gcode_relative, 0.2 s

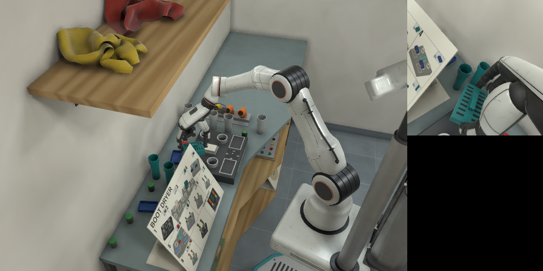R 677 -63 170, -14 14 -98, 71 71 0, 57, tips 21 15 177, 21 122 178, 9 64 89, -14 61 80, -31 60 72. Base. Camera -11 868 1283, 42 -61 -67, -84 -55 -2

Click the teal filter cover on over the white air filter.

G91 G1 X-3.6 Y-45.3 Z-16.1 A-0.1 B-0.2 C-10.4 S42.2
